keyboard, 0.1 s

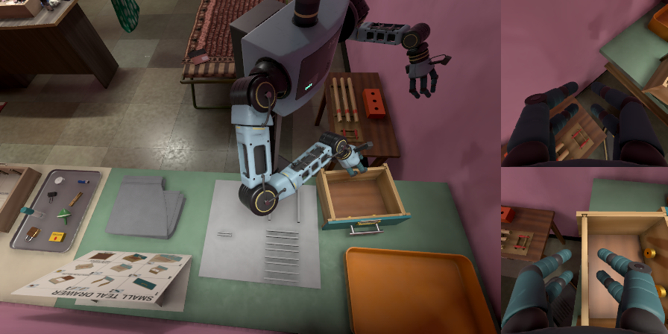R 370 790 422, 64 77 4, 6 0 -100, 36, tips 18 -26 131, 19 26 132, -19 26 131, -19 -26 131. L 654 687 684, 44 76 -47, -72 0 -69, 17, tips 19 17 131, 19 -17 131, -19 -17 131, -19 17 131. Base. Camera 947, -5 88 47, 100 6 0

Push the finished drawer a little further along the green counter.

R> f11 s1 x1 L> x1
